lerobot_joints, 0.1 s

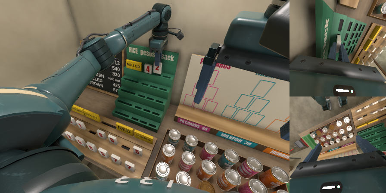R joints 123 16 -81 107 -54 97 -84, 288 3 471, 0 0 -100, 0 100 0, 110. L joints 84 31 -63 49 69 -102 113, 621 325 303, 4 1 -100, -99 -17 -4, 11. Torso joints 489. Base. Head 34 43. Camera 98 47 623, 60 41 -68, 56 -83 0
{"right_j1.pos": 122.9, "right_j2.pos": 15.7, "right_j3.pos": -80.7, "right_j4.pos": 106.9, "right_j5.pos": -54.1, "right_j6.pos": 96.7, "right_j7.pos": -84.0, "right_grip.pos": 100, "left_j1.pos": 83.9, "left_j2.pos": 31.1, "left_j3.pos": -62.7, "left_j4.pos": 48.5, "left_j5.pos": 68.6, "left_j6.pos": -102.3, "left_j7.pos": 113.1, "left_grip.pos": 10, "t1.pos": 489.5, "forward.pos": 0.0, "left.pos": 0.0, "turn_left.pos": 0.0, "pan.pos": 34.3, "tilt.pos": 42.9}

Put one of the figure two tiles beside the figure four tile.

{"right_j1.pos": 122.9, "right_j2.pos": 15.7, "right_j3.pos": -80.7, "right_j4.pos": 106.9, "right_j5.pos": -54.1, "right_j6.pos": 96.6, "right_j7.pos": -84.0, "right_grip.pos": 100, "left_j1.pos": 83.7, "left_j2.pos": 31.1, "left_j3.pos": -62.7, "left_j4.pos": 48.6, "left_j5.pos": 68.5, "left_j6.pos": -101.9, "left_j7.pos": 113.2, "left_grip.pos": 5, "t1.pos": 489.5, "forward.pos": -0.1, "left.pos": 0.1, "turn_left.pos": 0.0, "pan.pos": 34.3, "tilt.pos": 42.9}
